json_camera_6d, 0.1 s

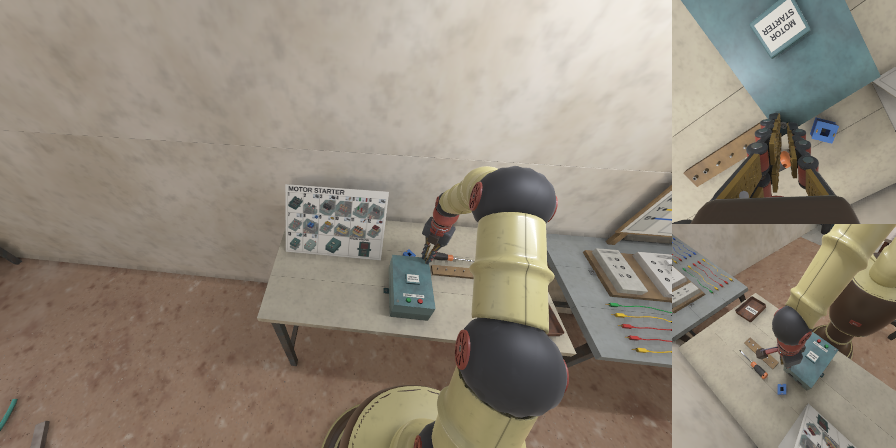R 351 124 1025, 0 67 74, -79 -45 41, 8. Base. Camera 972, 0 -66 -75
{"arm": {"position": [0.351, 0.124, 1.025], "rotation": [-0.610, 0.589, -0.530, -0.792, -0.451, 0.411], "gripper": 0.008}, "base": [0.000, 0.000, 0.000]}

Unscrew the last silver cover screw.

{"arm": {"position": [0.352, 0.124, 1.025], "rotation": [-0.608, 0.591, -0.530, -0.794, -0.450, 0.409], "gripper": 0.000}, "base": [0.000, 0.000, 0.000]}
